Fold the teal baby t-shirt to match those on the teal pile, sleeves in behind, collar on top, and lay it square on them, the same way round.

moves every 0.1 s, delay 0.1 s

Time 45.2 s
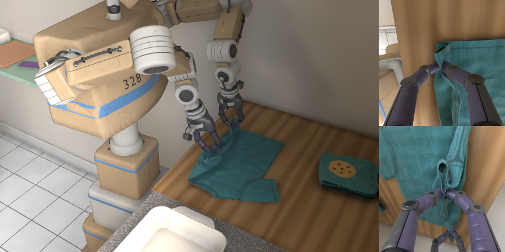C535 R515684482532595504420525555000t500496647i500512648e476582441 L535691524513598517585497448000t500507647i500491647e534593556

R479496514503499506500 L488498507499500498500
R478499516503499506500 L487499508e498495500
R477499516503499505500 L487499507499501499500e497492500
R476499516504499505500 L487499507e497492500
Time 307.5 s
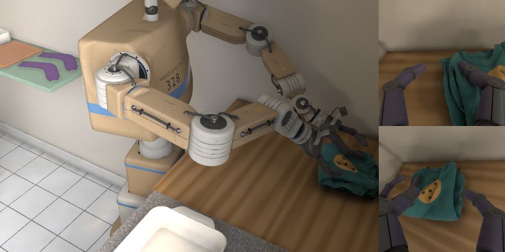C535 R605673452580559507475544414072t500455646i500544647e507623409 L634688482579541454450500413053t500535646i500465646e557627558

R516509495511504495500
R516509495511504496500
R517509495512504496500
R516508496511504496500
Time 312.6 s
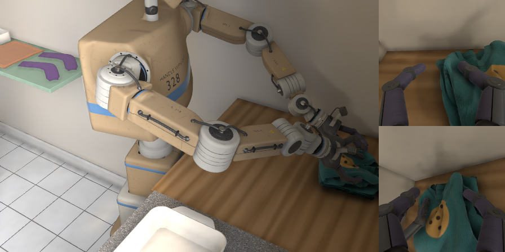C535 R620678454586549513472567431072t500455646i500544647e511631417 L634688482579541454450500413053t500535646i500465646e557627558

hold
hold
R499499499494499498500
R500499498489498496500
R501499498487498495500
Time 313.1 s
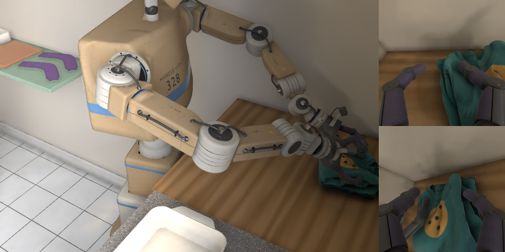C535 R621678453587547510475562426072t500455646i500544647e511631417 L634688482579541454450500413053t500535646i500465646e557627558

R501499497487499495500
R501499497487499495500
R501500498487498495500
R501500498487498495500
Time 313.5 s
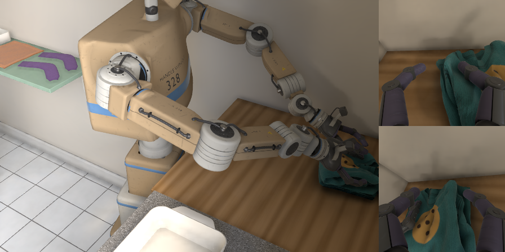C535 R622679451590543504480550416072t500455646i500544647e512631418 L634688482579541454450500413053t500535646i500465646e557627558

R500499497487498496500
R500499497487498496500
R501500497487498495500
R501500497487499495500
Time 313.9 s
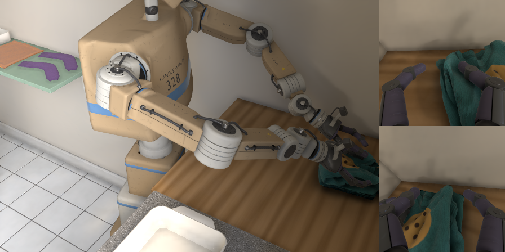C535 R623679449593537499486531406072t500455646i500544647e513631420 L634688482579541454450500413053t500535646i500465646e557627558

R501499497487499495500
R501499497487498495500e505498509
R501499497487498495500
R501499497487498495500
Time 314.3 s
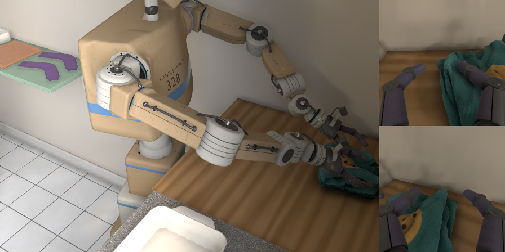C535 R624679448595530495490516402072t500455646i500544647e514630422 L634688482579541454450500413053t500535646i500465646e557627558

R500500497487498496500
R500500496488499496500
R501500497488499496500
R500499499492499497500
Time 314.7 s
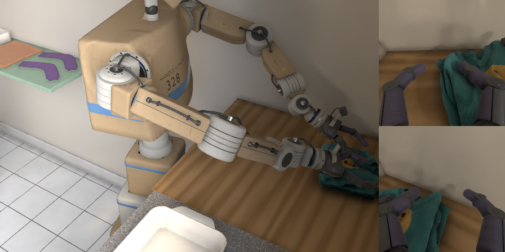C535 R625680446597523492492498400072t500455646i500544647e516631425 L634688482579541454450500413053t500535646i500465646e557627558

hold
hold
hold
R498502500
R498506499
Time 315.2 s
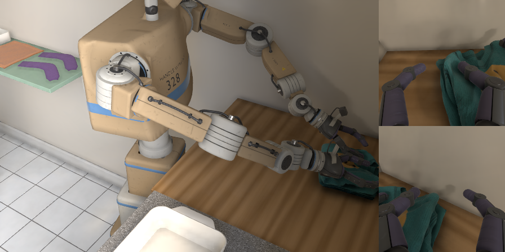C535 R625680446597521492493493400072t500455646i500544647e516631425 L634688482579541454450500413053t500535646i500465646e557627558

R498508498500500501500
R498507499
R498506499
R498506499500500501500
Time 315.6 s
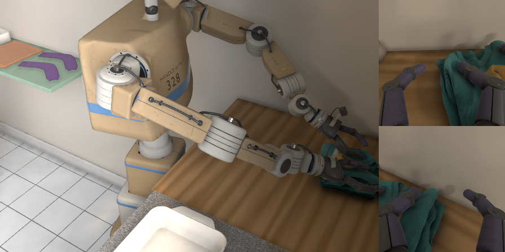C535 R625684445597522492493493400072t500455646i500544647e516633426 L634688482579541454450500413053t500535646i500465646e557627558

R497506499
R498504499
R498503500
R498503500
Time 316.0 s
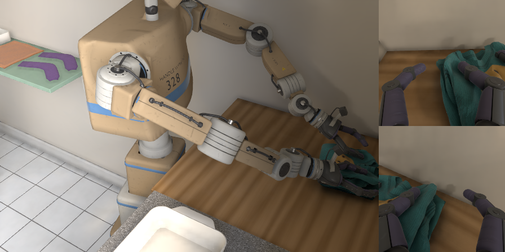C535 R624687444597523492493493400072t500455646i500544647e515635427 L634688482579541454450500413053t500535646i500465646e557627558

R498502499
R497500498
R497499497
R497499497
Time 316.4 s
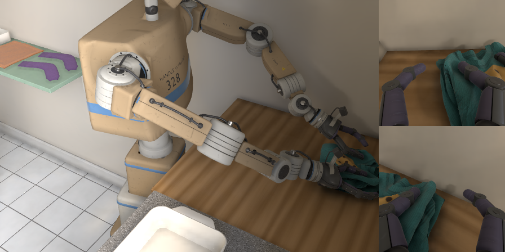C535 R624688443597523492493493400073t500455646i500544647e515636427 L634688482579541454450500413053t500535646i500465646e557627558

R497499497
R497499498
R498499497
R498499498
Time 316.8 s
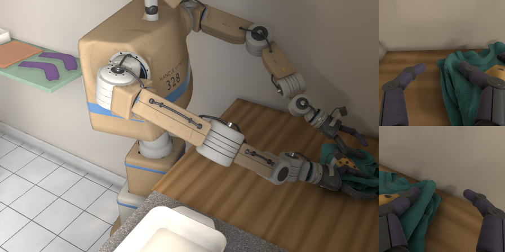C535 R623688442597523492493493400073t500455646i500544647e515636426 L634688482579541454450500413053t500535646i500465646e557627558

R498498499
R498498500
Rt500500501
hold
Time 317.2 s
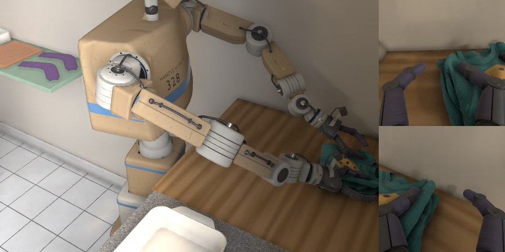C535 R623689441597523492493493400073t500455647i500544647e514636426 L634688482579541454450500413053t500535646i500465646e557627558

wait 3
Rt500501499
hold
R498497501502501500500 L499498501498498501500
R498495501507502499500 L500496501493494503500
R499493501512503499500 L500494500489490505500
R499493502513504500500 L500494500487489506500
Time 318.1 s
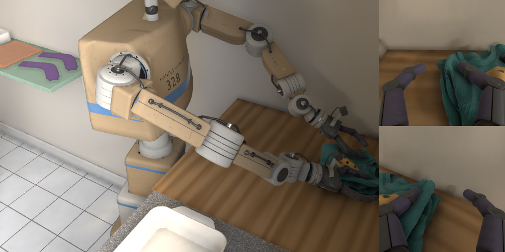C535 R623688441597523491491503400072t500456646i500544647e514636425 L635687482581540457457490410053t500535646i500465646e556628557

R499493502514504500500 L500494500487488507500
R498493501514504499500t500499500 L500494500487488507500
R498493501514505499500 L500495501488489506500
R496494502514506499500 L499496502488491505500
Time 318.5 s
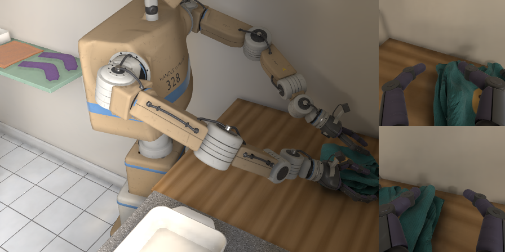C535 R623686441597524490485521403072t500455646i500544647e513636423 L636685481583541463473471408053t500535646i500465646e555631555

R495496502515507498500 L499497504488493505500
R494497501516508498500 L499498504487493505500e499510504
R494497502516508498500 L498498504487493505500
R494497502516508499500 L498498503487493504500
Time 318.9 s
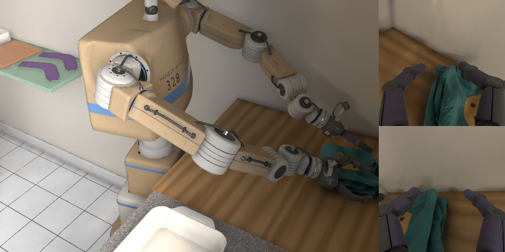C535 R622685441596525486476543413073t500455646i500544647e511639422 L636685482584541465486453413053t500535646i500465646e555633557

R494496502516508498500 L499498503488494504500
R494497501516508498500 L499498503488494504500
R495497501516508498500 L499498504487493505500
R495496501516508498500 L498498503487493505500
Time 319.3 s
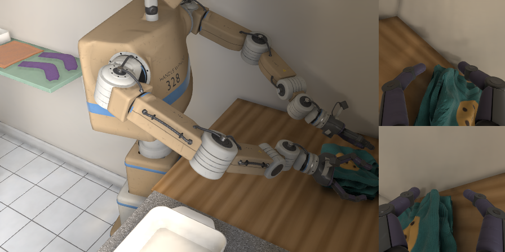C535 R620684442594527481468563429073t500455646i500544647e510642421 L636685483585540466498437422053t500535646i500465646e555636559

R494496501516508498500 L498497503488494505500
R494496501516508499500 L499497503488494505500
R494497502516508499500 L499498504488493505500
R495496502516508498500 L499499504488493504500
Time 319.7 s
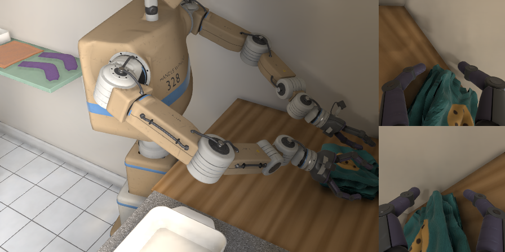C535 R618683442592530476462578451073t500455646i500544647e508645421 L636685484585541467511425435053t500535646i500465646e555638560

R495497501516508498500 L499498503487494504500
R495496501516507498500 L499498503487494505500
R495497501513506498500 L498498503490494504500
R497497501508504499500 L498498502495497502500
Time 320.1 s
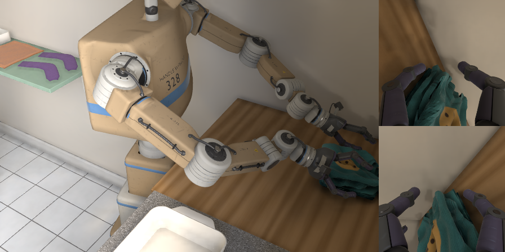C535 R616683442590534473460589477073t500455646i500544647e507648421 L636685485585541468523415453053t500535646i500465646e555640561

hold
L499498501500500500500
hold
hold
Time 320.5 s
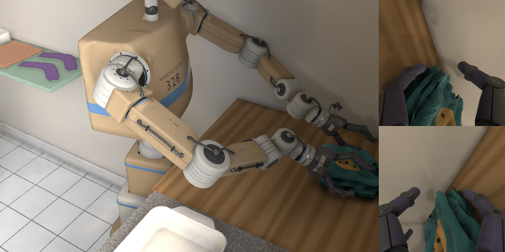C535 R616683442590535473460589480073t500455646i500544647e507648422 L637685485585541468524414454053t500535646i500465646e554640561

R498498501
hold
R499499503499501499500 L497498500
R500500505499502497500 L497498498
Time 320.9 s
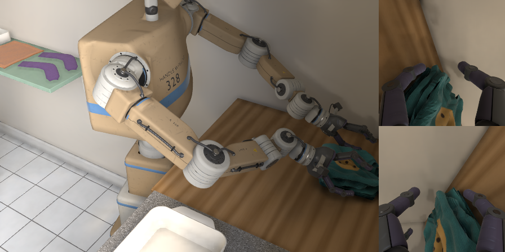C535 R616683443590533472461590480073t500455646i500544647e507648422 L636685484585541468524414454053t500535646i500465646e554640560

R500501507499502497500 L497499497
R500501507499502497500 L497499497
R500499507499502497500 L496498498
R500498505 L496498498
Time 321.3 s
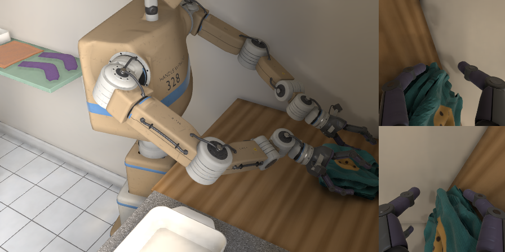C535 R616683445591530469464591480073t500455646i500544647e509649426 L636685482585541468524414454053t500535646i500465646e553640558

R499498504 L497498497
R499498503 L497498497
R500498504 L497497498
R500498504 L497497498
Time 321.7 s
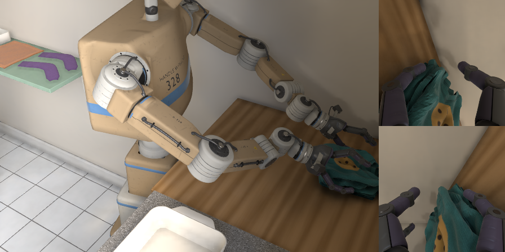C535 R617683446591529469464591480073t500455646i500544647e510649427 L635685481585541468524414454053t500535646i500465646e552640557

R500498504 L497498498
R500498504 L496498497
R500498504 L497498498
R500498504 L497497498
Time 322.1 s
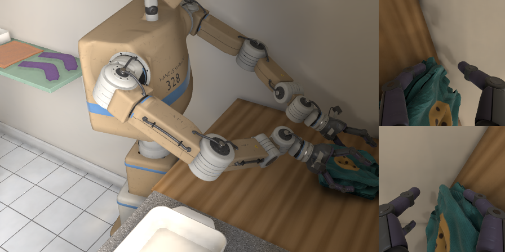C535 R617683448591529469464591480073t500455646i500544647e510649429 L635685479585541468524414454053t500535646i500465646e551640554

R499498504 L496497497
R499498504 L496498497
R499498503
L498498501
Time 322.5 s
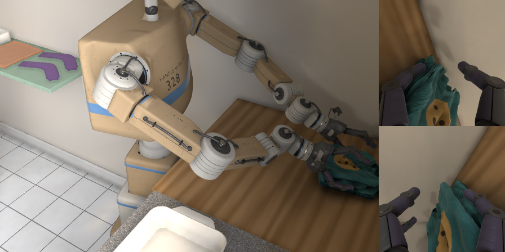C535 R617683449591529469464591480073t500455646i500544647e511649430 L634684477585541468524414454053t500535646i500465646e550640553

R499498501
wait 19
R498497498t500493500i500507500 L499497505t500508500i500493500
R497496495t500481500i500519500 L500496507t500520500i500481500
R496496493t500472500i500529500 L501496509t500530500i500470500
